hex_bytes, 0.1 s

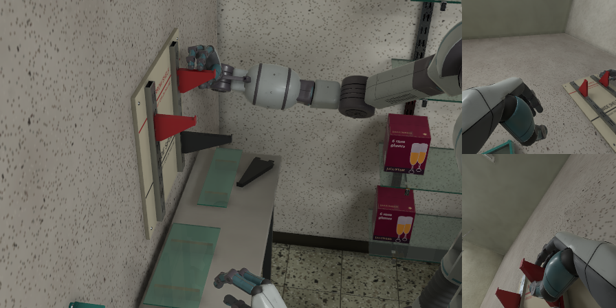R -93 809 1595, -23 -2 -97, -21 -97 7, 38, tips 22 27 153, 30 82 154, 5 88 154. L -9 954 902, -75 25 61, 19 97 -16, 31, tips 22 -32 153, 30 -83 155, 6 -84 154. Base. Camera 1256, 0 56 83, 100 0 0

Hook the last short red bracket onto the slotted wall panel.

7EE8037FA800800800CF1800800800800800800800800800800800800800800800BD8800800800800800800800800800800800800
